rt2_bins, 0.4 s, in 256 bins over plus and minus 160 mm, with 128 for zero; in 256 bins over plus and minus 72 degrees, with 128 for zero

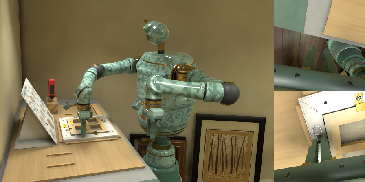R 523 15 940, 0 0 -100, -18 -98 0, 8. L 358 391 1045, 0 0 -100, -16 -99 0, 21. Base. Camera 925 1208 1450, -50 -84 -22, -86 50 5

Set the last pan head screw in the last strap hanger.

0 128 128 127 128 128 128 255 128 128 128 128 128 128 207 128 128 128
